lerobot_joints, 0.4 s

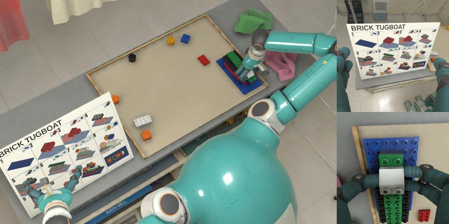R joints 80 130 -74 132 104 -62 -59, 305 -448 54, 2 0 -100, 14 99 0, 27, tips 0 -24 128, 12 20 129, -12 20 129. L joints 134 147 -66 118 -47 77 -96, 327 427 379, 73 -37 -58, -38 -92 11, 126, tips 0 75 145, 12 -74 147, -12 -74 147. Torso joints 396. Base. Camera -225 591 1720, 32 -36 -87, -68 -73 5
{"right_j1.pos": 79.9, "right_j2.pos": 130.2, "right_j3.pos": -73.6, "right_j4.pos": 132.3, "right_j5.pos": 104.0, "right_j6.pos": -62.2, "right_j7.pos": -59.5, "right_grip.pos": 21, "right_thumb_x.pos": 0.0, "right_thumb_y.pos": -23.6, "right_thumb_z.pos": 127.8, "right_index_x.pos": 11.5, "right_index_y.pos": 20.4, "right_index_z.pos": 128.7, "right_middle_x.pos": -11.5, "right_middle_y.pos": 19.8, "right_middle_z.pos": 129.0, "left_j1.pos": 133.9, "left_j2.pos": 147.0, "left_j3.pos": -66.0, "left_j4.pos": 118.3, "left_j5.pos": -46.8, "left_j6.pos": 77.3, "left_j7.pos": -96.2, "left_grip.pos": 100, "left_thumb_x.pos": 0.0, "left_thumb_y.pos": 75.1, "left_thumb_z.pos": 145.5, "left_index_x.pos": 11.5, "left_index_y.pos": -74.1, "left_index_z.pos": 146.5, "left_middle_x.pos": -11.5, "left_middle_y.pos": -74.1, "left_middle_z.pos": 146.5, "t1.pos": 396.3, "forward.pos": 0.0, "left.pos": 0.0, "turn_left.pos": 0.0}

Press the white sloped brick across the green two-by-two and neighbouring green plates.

{"right_j1.pos": 80.0, "right_j2.pos": 130.5, "right_j3.pos": -73.3, "right_j4.pos": 132.3, "right_j5.pos": 104.7, "right_j6.pos": -62.6, "right_j7.pos": -59.8, "right_grip.pos": 20, "right_thumb_x.pos": 0.0, "right_thumb_y.pos": -24.2, "right_thumb_z.pos": 127.9, "right_index_x.pos": 11.5, "right_index_y.pos": 20.5, "right_index_z.pos": 128.8, "right_middle_x.pos": -11.5, "right_middle_y.pos": 19.8, "right_middle_z.pos": 129.0, "left_j1.pos": 133.9, "left_j2.pos": 147.0, "left_j3.pos": -65.9, "left_j4.pos": 118.2, "left_j5.pos": -46.7, "left_j6.pos": 77.4, "left_j7.pos": -96.2, "left_grip.pos": 100, "left_thumb_x.pos": 0.0, "left_thumb_y.pos": 75.1, "left_thumb_z.pos": 145.4, "left_index_x.pos": 11.5, "left_index_y.pos": -74.1, "left_index_z.pos": 146.5, "left_middle_x.pos": -11.5, "left_middle_y.pos": -74.1, "left_middle_z.pos": 146.5, "t1.pos": 395.9, "forward.pos": 0.1, "left.pos": -0.1, "turn_left.pos": 0.0}
